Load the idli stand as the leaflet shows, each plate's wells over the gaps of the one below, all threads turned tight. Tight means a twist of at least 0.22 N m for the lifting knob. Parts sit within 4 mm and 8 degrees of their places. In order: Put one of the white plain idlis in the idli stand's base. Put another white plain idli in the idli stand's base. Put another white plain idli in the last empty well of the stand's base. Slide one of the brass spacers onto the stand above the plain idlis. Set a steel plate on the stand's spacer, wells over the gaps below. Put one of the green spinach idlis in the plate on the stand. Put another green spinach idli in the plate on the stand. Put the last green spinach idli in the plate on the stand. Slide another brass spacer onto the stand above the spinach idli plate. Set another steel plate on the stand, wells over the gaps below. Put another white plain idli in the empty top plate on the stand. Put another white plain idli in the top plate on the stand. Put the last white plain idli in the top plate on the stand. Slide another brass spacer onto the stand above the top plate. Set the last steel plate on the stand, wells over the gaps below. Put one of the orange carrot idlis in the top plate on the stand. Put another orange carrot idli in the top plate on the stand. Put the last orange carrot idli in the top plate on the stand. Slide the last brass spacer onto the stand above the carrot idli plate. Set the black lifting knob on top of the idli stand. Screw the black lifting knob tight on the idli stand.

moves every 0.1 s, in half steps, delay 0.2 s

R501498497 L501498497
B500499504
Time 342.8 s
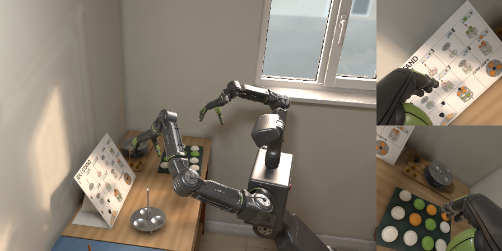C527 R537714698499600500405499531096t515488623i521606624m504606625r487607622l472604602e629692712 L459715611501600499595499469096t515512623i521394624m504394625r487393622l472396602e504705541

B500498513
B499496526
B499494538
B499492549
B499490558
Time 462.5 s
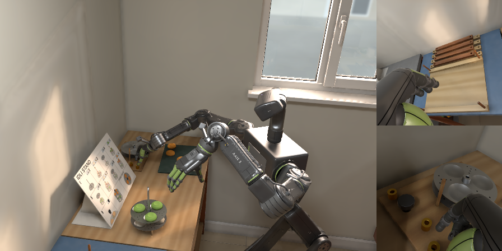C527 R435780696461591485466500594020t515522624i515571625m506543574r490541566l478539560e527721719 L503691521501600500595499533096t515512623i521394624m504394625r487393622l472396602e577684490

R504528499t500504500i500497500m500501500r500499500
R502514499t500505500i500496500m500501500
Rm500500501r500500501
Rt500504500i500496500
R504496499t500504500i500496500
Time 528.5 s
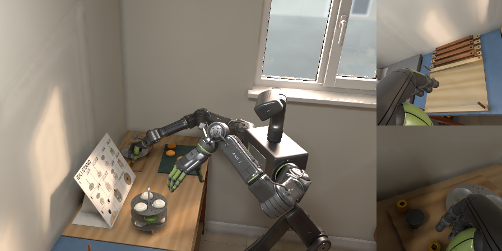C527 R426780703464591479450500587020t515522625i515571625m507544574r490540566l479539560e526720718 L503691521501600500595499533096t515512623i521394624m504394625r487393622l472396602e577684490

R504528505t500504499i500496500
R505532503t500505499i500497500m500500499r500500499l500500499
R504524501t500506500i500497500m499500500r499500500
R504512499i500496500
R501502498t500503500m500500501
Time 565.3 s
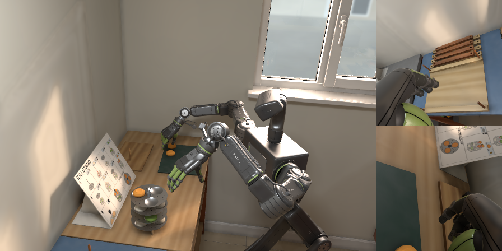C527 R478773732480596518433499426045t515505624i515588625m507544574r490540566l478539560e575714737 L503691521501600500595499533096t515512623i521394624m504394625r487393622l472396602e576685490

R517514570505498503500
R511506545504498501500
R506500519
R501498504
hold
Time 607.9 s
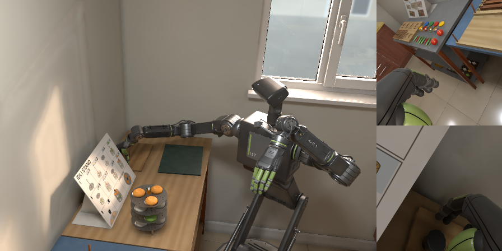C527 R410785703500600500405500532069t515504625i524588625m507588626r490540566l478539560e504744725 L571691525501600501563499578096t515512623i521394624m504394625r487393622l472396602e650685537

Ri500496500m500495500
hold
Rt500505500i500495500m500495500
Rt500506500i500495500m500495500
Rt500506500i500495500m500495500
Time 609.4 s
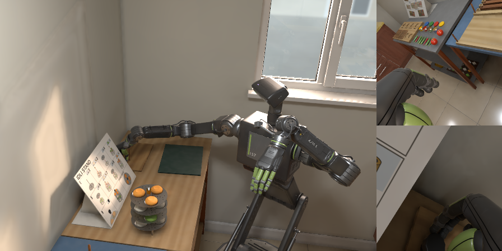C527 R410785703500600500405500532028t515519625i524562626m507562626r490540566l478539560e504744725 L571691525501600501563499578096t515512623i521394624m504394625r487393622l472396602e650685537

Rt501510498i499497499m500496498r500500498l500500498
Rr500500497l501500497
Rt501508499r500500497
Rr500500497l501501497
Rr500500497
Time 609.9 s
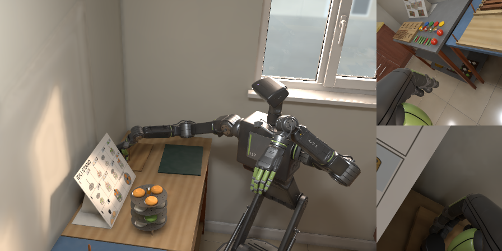C527 R410785703500600500405500532027t515520624i524561626m507562625r490540564l479539558e504744725 L571691525501600501563499578096t515512623i521394624m504394625r487393622l472396602e650685537

Rt500508499r500500497l500500498
Rt500510499i499496499r500501497l500500498
Rt500511498m499495498l500500498e501516490
Ri499495498r500501498l500501498e504534478
R502496501t501511498r500501498l500501498e504542470
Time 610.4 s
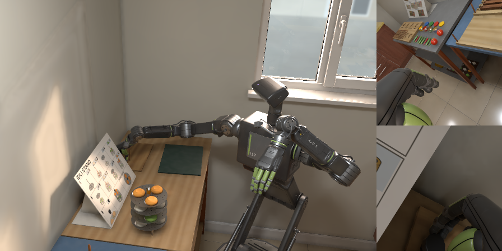C527 R410785703500600500405500532027t515520625i524561626m507562625r490541559l479540554e504744725 L571691525501600501563499578096t515512623i521394624m504394625r487393622l472396602e650685537

R502494501e503538468
R506478500500496500500r499501498l500501499e501518482
R513456499500492500500t501511498m500494498l500501499
R533432494500480500500r499501499
R558414487500468500500
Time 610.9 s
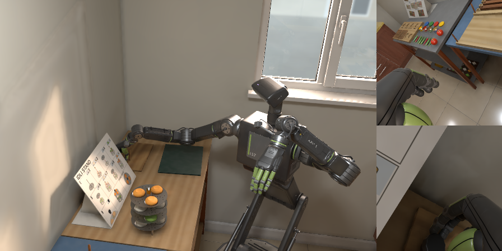C527 R411782703500600500405500530026t515520624i524561625m506562625r490542557l478541552e505752719 L571691525501600501563499578096t515512623i521394624m504394625r487393622l472396602e650685537

R577414469500458500500t500512498i499494499
R585424453500450500500t500513497e524504527
R581438439500448500500i499494498e517498521
R571448428501446498500
R560456423501446498500
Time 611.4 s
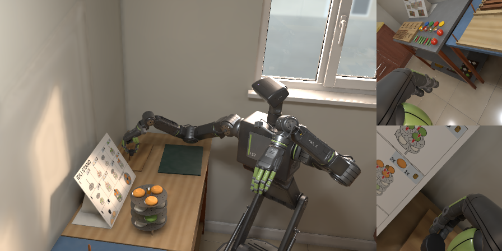C527 R428762695499600500400499495026t515520624i524561626m506562626r489543556l478542551e511752726 L571691525501600501563499578096t515512623i521394624m504394625r487393622l472396602e650685537

R553460419499446498500
R545464417499446498500
R537466417498446499500
R533468416498446499500
R529468415498448499500
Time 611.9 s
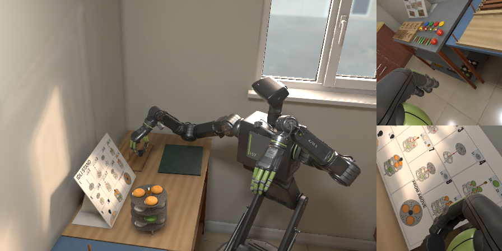C527 R442751674500600501415500447026t515520624i524561625m506562626r489543556l478542551e509749726 L571691525501600501563499578096t515512623i521394624m504394625r487393622l472396602e650685537

R525470414498448499500
R521472415498448499500
R517476428498456499500e468442487
R514480442498464499500e475448487
R512484449498468499500e476450483
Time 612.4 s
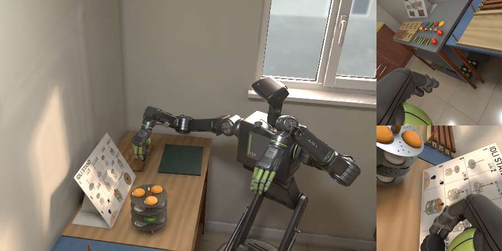C527 R449743649500600501453501412026t515520624i524561625m506562626r489543556l478542551e498732723 L571691525501600501563499578096t515512623i521394624m504394625r487393622l472396602e650685537

R509484451498470499500e478468475
R507486450498472499500e473498453
R508484448498472499500
R508484446498470499500
R509482430500462500500
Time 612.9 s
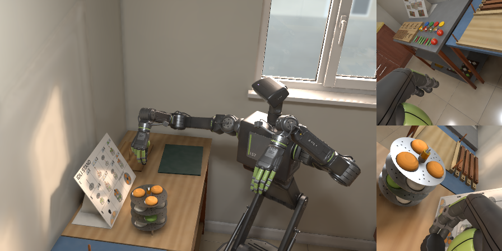C527 R451740635500600500481500402026t515520624i524561625m506562626r489543556l478542551e491728712 L571691525501600501563499578096t515512623i521394624m504394625r487393622l472396602e650685537

R511478414499454502500
R512476402499448502500
R514476396499448502500
R516478388499448502500
R514480386500448500500
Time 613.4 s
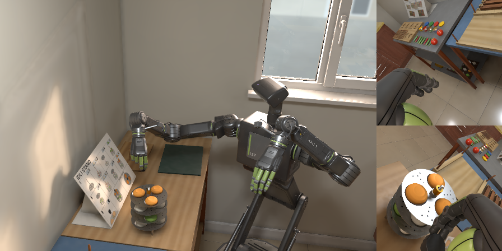C527 R453736614500600500520500402026t515520624i524561625m506562626r489543556l478542551e485730688 L571691525501600501563499578096t515512623i521394624m504394625r487393622l472396602e650685537

R517484393500456500500
R518490401499464502500
R517494422499472502500
R517498445498482501500
R510500470498492501500
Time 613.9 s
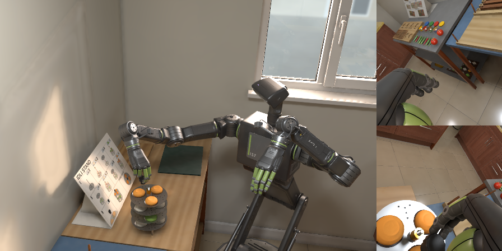C527 R457732585501600500558500419026t515520624i524561625m506562626r489543556l478542551e488715652 L571691525501600501563499578096t515512623i521394624m504394625r487393622l472396602e650685537

R505500491499498502500
hold
hold
hold
hold
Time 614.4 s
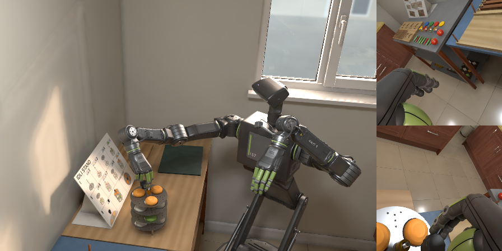C527 R459732579500600500563500422026t515520624i524561625m506562626r489543556l478542551e492708643 L571691525501600501563499578096t515512623i521394624m504394625r487393622l472396602e650685537

hold
R503500505
hold
R503498503
hold
hold
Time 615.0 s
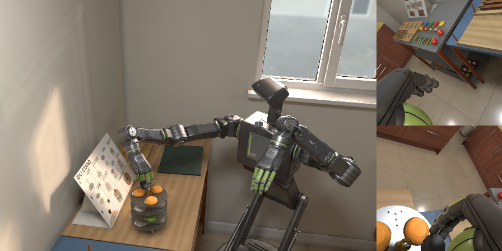C527 R459733579500600500563500422026t515520624i524561625m506562626r489543556l478542551e492709643 L571691525501600501563499578096t515512623i521394624m504394625r487393622l472396602e650685537

R517498515
R528500526
R524506527
R518510519
R511510511
R507506504
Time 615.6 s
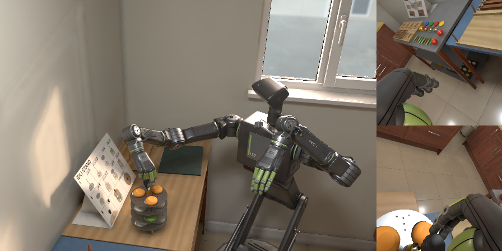C527 R463733583499600500563500422026t515520624i524561625m506562626r489543556l478542551e489717649 L571691525501600501563499578096t515512623i521394624m504394625r487393622l472396602e650685537

R504506501501498498500
R502506501
R502508501500500500500
R504510501
R504506501
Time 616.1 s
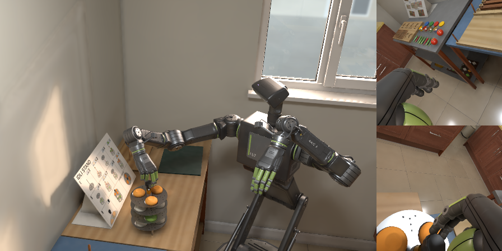C527 R464736584500600500563500423026t515520624i524561625m506562626r489543556l478542551e489720651 L571691525501600501563499578096t515512623i521394624m504394625r487393622l472396602e650685537

hold
hold
R502502501500524500500
R501502498500552500500
R498500499500580500500t503514498i499496499
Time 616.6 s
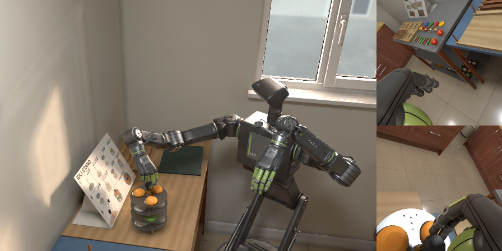C527 R464737584500600500561500421026t514519624i524560625m506561625r489543556l478542551e489721651 L571691525501600501563499578096t515512623i521394624m504394625r487393622l472396602e650685537

R496502499500600500500e492540562
R494502500500610500500
R495502503500614500500
R495502503498614499500
R495502505500614500500
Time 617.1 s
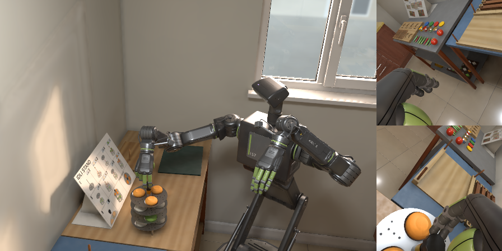C527 R462737583500600501481501402026t515520624i524561625m506562625r489543556l478542551e487730664 L571691525501600501563499578096t515512623i521394624m504394625r487393622l472396602e650684537

R494502507500614500500
R496502507500612500500
R498500508500592500500
R498500508501568502500
R500502506502558501500e498456479
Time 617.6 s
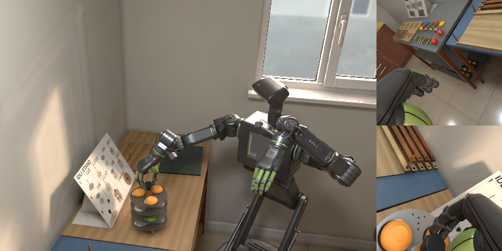C527 R461737584501600499406500466026t515520624i524561625m506562625r489543556l478542551e488731658 L572691525501600501563499578096t515512623i521394624m504394625r487393622l472396602e650685537

R500502506502556501500e485416502
R500502508502560501500e488392497
R501504511501566498500e502394486 Le498502499
R501504511501568498500t500513497e515406475
R501504511501566498500e523420461
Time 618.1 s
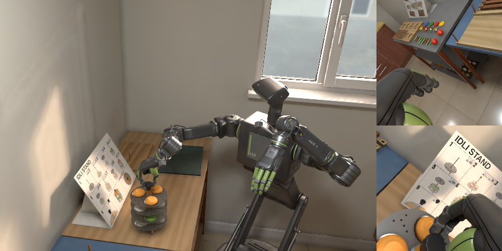C527 R461737585500600500403500522026t516520624i524561625m506562625r489543556l478542551e488715653 L572691525501600501563499578096t515512623i521394624m504394625r487393622l472396602e650685537

R501504511502564499500e531438455
R501502511502552501500t499506499i499497499m500497499e529456460
R502502509500532500500t501500500i500501500m500500501e519476474
R500502506500514500500t501498500i500503500m500502500e510490486
R501502504500504500500t500497500i500504500m500505500
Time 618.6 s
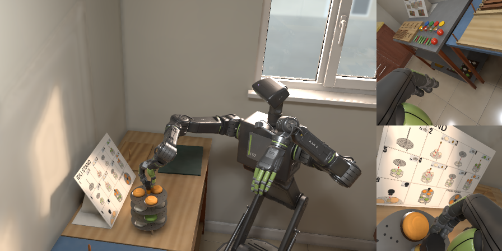C527 R461737586499600500429500570027t516519624i524561625m506562625r489543556l478542551e494695644 L572691524501600501563499578096t515512623i521394624m504394625r487393622l472396602e650685537

Rt499495500i500513500m500513500r500499502l500499501
Rt498496500i500511500r500499504l500500503
Rl500499503
Rt499502500r500499506l501498505
Rt500506500l501498504
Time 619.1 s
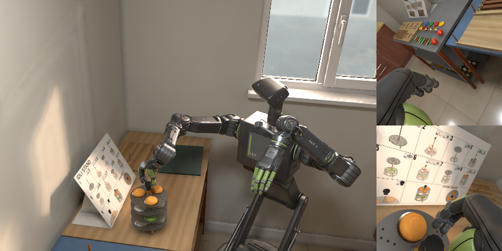C527 R461738587500600500432500573047t515512624i524574625m506574626r490542559l478541554e495693643 L571691525501600501563499578096t515512623i521394624m504394625r487393622l472396602e650685537

R502498501t500506500r500499505l500500503
Rt500505500r500500502l501500502
Rt500504500r500500502
Rt500504500l501500501
Rt500504500l500500501
R499496502500496500500t500503500i500502500m500502499
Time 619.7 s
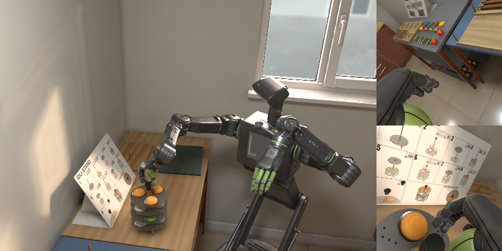C527 R461738586500600500431500573043t515517624i524575625m506575626r490540566l479539559e495693643 L572691525501600501563499578096t515512623i521394624m504394625r487393622l472396602e650685537

R504494495500472500500e498482514
R508492492500444500500m500501500e494460536
R507494496500424500500t500501500e484464558
R504496501501410498500t500499500
R501498502501404498500t500498500
R501498502498404499500
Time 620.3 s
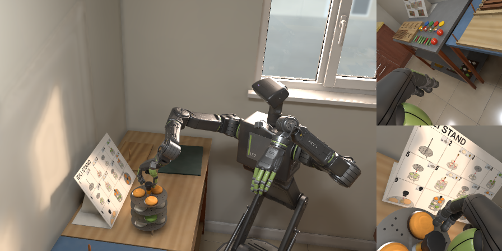C527 R462737584500600500406500534042t515519624i524576625m506576625r490541566l478539559e491687655 L572691525501600501563499578096t515512623i521394624m504394625r487393622l472396602e650685537

R501498502498406499500
R501498502498408499500
R501498502500424500500
R502496501500446500500
R502498501498472499500
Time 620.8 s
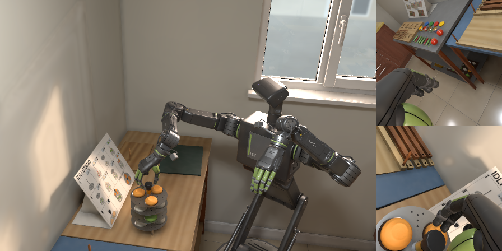C527 R462737585500600500411500455044t515518624i524577625m506576625r490541566l478539559e486691673 L571691525501600501563499578096t515512623i521394624m504394625r487393622l472396602e650685537

hold
R502498501500500500500
hold
R502498501500496500500
R503498503500472500500e499502510
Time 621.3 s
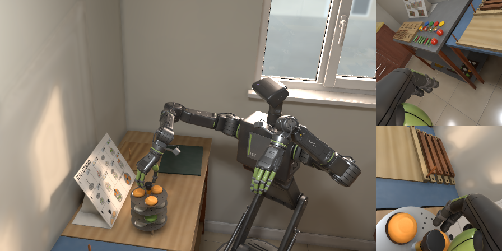C527 R462737585500600500425500434044t515518624i524577625m506576625r490541566l478539559e485694678 L571691525501600501563499578096t515512623i521394624m504394625r487393622l472396602e650685537

R505498503500446500500
R503496503500428500500
R501498502501416498500
R500498500500412500500
R501498498499412502500
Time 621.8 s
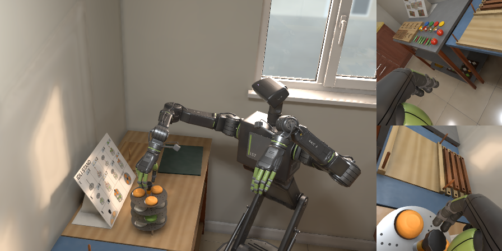C527 R463737585500600500453500412044t515518624i524577625m506576625r490541566l478539559e484696682 L571691525501600501563499578096t515512623i521394624m504394625r487393622l472396602e650685537

R502498499500410500500
R504498501500406500500
R504498501498418499500
R504496501498436499500
R503496503499460502500
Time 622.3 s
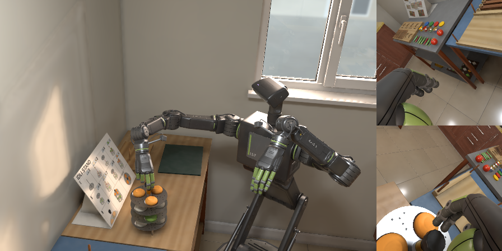C527 R462737585500600501535500406044t515517624i524577625m506576625r490541566l478539559e484703671 L571691525501600501563499578096t515512623i521394624m504394625r487393622l472396602e650685537

hold
R501498502
R501498502500500500500
hold
Rt500502500i500499500m500498500
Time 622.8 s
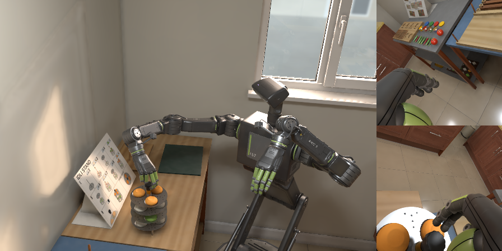C527 R463737585500600500563500423044t515517624i524577625m506576625r490541566l478539559e485704661 L571691525501600501563499578096t515512623i521394624m504394625r487393622l472396602e650685537

Rt500512500i500488500m500488500
hold
Rt500503499i500499499m500498499
Rt501506498i500501499m500500498r500500498l501500499
Rt501511497i499498499m500497498r500500497l501500497
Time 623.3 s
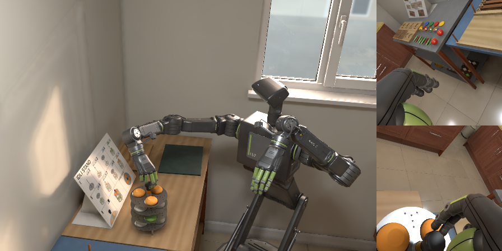C527 R463737585500600500563500423028t515524625i524568626m506567626r490541566l478539559e486704661 L571691525501600501563499578096t515512623i521394624m504394625r487393622l472396602e650685537

Rt501512497
R502496501500514500500t501512498i499496500m500495499r500500497l501500497
R501496502500536500500r500500497
R501498502499560502500i500496499m499494498l501500498
R503498503501582502500t501512497i500494499m499493498r500500497l500500498
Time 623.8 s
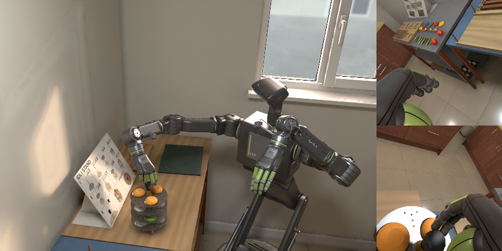C527 R462737585500600500560500420027t515526624i523568625m507568625r490540563l479539556e485704663 L571691525501600501563499578096t515512623i521394624m504394625r487393622l472396602e650685537

R504498501500592500500l500500498e498482570
R504498501498592499500t501512497r500501497l500500498
R504498501500590500500
R504498501500588500500t502512497r500501498l500501499
R504498501500588500500
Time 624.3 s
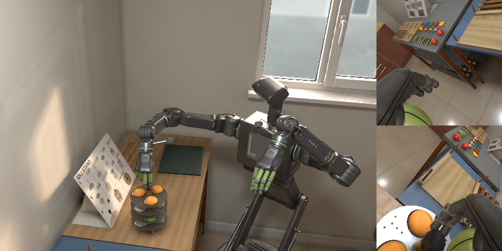C527 R462737585500600500491500400026t514527624i524568625m506568625r490540559l479539553e483701680 L571691525501600501563499578096t515512623i521394624m504394625r487393622l472396602e650685537

R504498501501594498500e506470471
R504498501501602498500r500501499l500501499
R502498501500606500500
R502498501502608501500e518474412
R502498501502610501500r500501499l500501500
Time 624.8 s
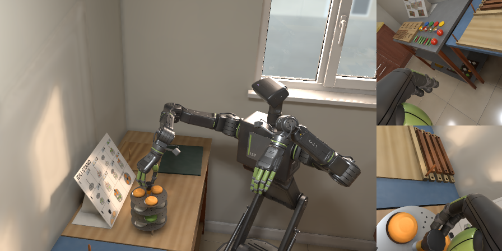C527 R463737585501600500417500444026t514527624i524568625m506568625r490541557l478541552e485694676 L571691525501600501563499578096t515512623i521394624m504394625r487393622l472396602e650685537

R500498500502608501500
R500498500502594501500
R501498502502576501500t503512497e532492426
R501498502501552498500t502506499i499498499m500497499e529482448
R501498502501528498500t500499500i500501500m500501500
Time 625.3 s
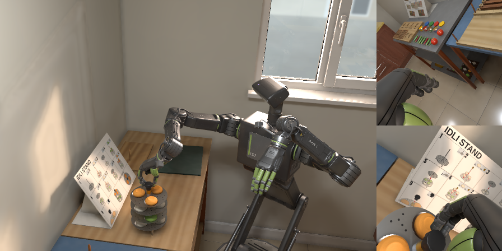C527 R462737584499600500407500537026t514526624i524567625m506567625r490543556l478542551e491691652 L572691525501600501563499578096t515512623i521394624m504394625r487393622l472396602e650685537

R501498502500512500500t500498500i500502500m500502500
Rt500496500i500504500m500504500e506496491
Rt501495500i500506500m500505500r500498502l500499502
Ri500504500r500499504l500499503
Rr500497505l501498505
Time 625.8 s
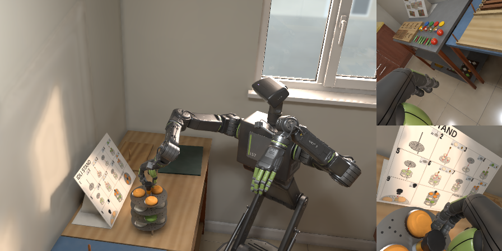C527 R462737584500600500420500560031t514524624i524570625m506570625r490543556l478542551e495688645 L571691525501600501563499578096t515512623i521394624m504394625r487393622l472396602e650685537

Rr500499506l501499503
Rm501500500
R499498504r500501503l500500502
Rr500500502
Rr500500502
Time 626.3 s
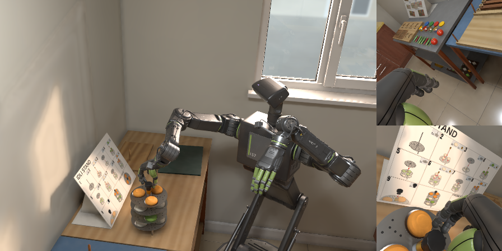C527 R463737584500600500420500559039t515520624i524574625m506574625r490540563l478540556e495688645 L571691525501600501563499578096t515512623i521394624m504394625r487393622l472396602e650685537

Rl500500502
hold
R501498502500494500500
R504498501500468500500l501499501
R506498502500438500500
R505498503500416500500
